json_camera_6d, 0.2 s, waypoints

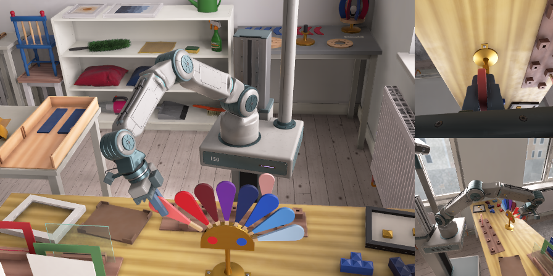R -117 193 1238, 48 78 40, 12 -51 85, 7. Base. Camera 1025, -4 -86 -51
{"arm": {"position": [-0.117, 0.193, 1.238], "rotation": [-0.872, 0.357, 0.336, 0.121, -0.507, 0.853], "gripper": 0.007}, "base": [0.000, 0.000, 0.000]}

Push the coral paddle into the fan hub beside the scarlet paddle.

{"arm": {"position": [-0.112, 0.195, 1.240], "rotation": [-0.872, 0.357, 0.336, 0.121, -0.508, 0.853], "gripper": 0.000}, "base": [0.000, 0.000, 0.000]}
